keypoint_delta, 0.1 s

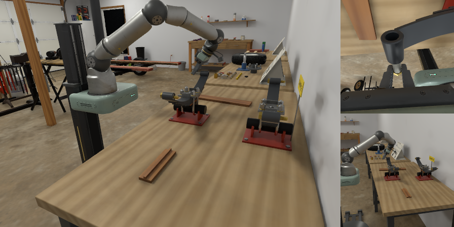R 131 228 1205, -48 85 23, -44 0 -90, 18. Base. Camera 1216, -1 37 93, 100 3 0

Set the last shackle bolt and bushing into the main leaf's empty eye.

R511500495492500483508500515 B500500500
